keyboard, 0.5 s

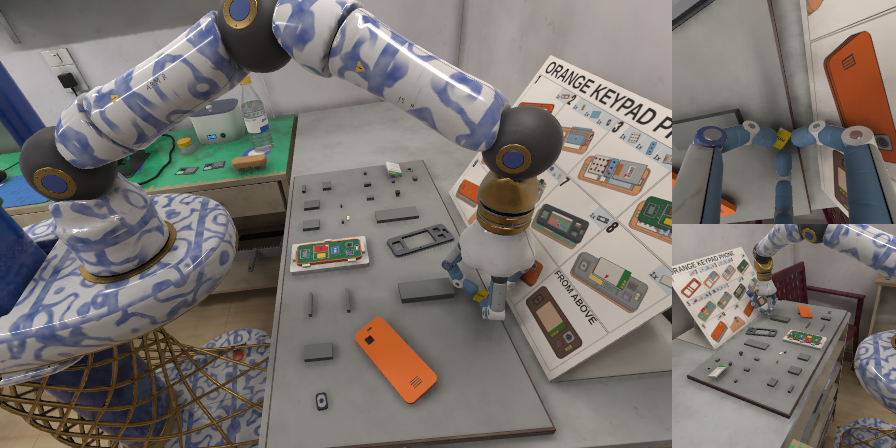R 168 431 323, 0 100 0, 77 0 -63, 18, tips 0 -17 132, 15 9 132, -15 8 132. Base. Camera 453, -8 63 77, 99 12 0

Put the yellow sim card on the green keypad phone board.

> a2 r11 e1 x3
